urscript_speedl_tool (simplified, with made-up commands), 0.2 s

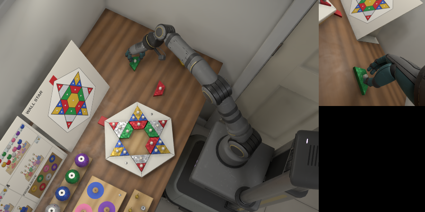R 50 1418 759, 0 100 0, -100 0 -7, 19, tips 12 24 105, 20 55 106, 6 55 105. Base. Camera 1461, 10 93 36, 99 -11 0

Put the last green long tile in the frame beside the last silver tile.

speedl(in_tool([0.001, -0.003, 0.039, 0.00, 0.00, 0.00]), a=5)
rq_move(228)
set_thumb([0.000, 0.011, 0.000])
set_index([0.000, -0.016, 0.000])
set_middle([0.000, -0.011, 0.000])
set_base([0.000, 0.000, 0.00])
